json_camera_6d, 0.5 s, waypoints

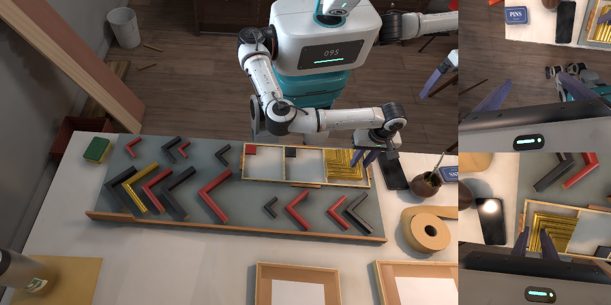R 448 36 1053, 1 52 85, -100 -6 5, 30. L 711 -201 1017, 1 53 85, -99 14 -8, 128. Base. Camera 975, -1 -53 -85
{"right": {"position": [0.448, 0.036, 1.053], "rotation": [-0.077, 0.852, -0.517, -0.997, -0.059, 0.052], "gripper": 0.030}, "left": {"position": [0.711, -0.201, 1.017], "rotation": [0.165, 0.838, -0.520, -0.986, 0.144, -0.082], "gripper": 0.128}, "base": [0.000, 0.000, 0.000]}

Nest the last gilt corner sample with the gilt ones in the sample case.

{"right": {"position": [0.427, 0.024, 1.027], "rotation": [-0.079, 0.844, -0.530, -0.997, -0.062, 0.050], "gripper": 0.034}, "left": {"position": [0.711, -0.201, 1.017], "rotation": [0.166, 0.838, -0.520, -0.986, 0.144, -0.082], "gripper": 0.128}, "base": [-0.001, 0.000, 0.000]}
